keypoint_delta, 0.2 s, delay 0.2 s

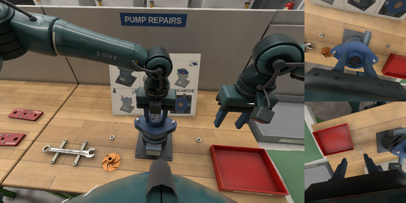R 223 318 230, 0 100 0, -100 0 8, 51. L 11 362 279, -1 100 -1, 100 1 -9, 45. Base. Head 3 45. Camera 531, 0 70 71, 100 0 0

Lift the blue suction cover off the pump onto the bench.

R479501505495500501504500500 L497471501490501501510501499 E500500
